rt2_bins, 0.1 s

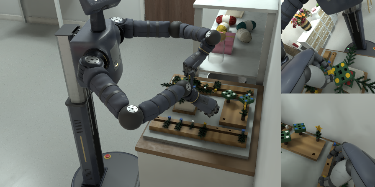R 586 -122 133, 6 42 -91, 99 -15 0, 36, tips 15 11 125, 15 81 126, 7 43 74, -10 40 66, -21 39 59. L 483 31 230, -6 7 -100, 79 62 0, 1, tips 15 -35 124, 16 -58 125, 7 -45 62, -10 -43 56, -22 -42 51. Base. Camera 559 -1404 1100, -19 81 -56, 98 19 -5

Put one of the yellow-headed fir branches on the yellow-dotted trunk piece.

0 128 128 128 128 128 128 195 128 131 128 128 125 128 128 128 128 128 128 128 128 128 128 128 128 127 128 128 128 254 128 128 128 128 128 128 128 128 128 128 128 128 128 128 128 128 128 128
